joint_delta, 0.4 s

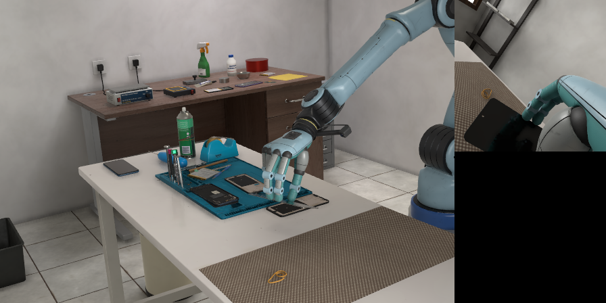R joints -38 -28 58 96 94 23 -111, 652 444 108, 16 34 -93, 38 85 37, 55, tips 17 17 148, 28 87 150, 7 91 149, -12 51 67, -26 50 61. Camera 401 1737 615, 27 -92 -29, -96 -26 -7

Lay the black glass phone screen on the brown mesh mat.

R367668284589247447743485t501511499i499494499m500497499r500500500l500500500
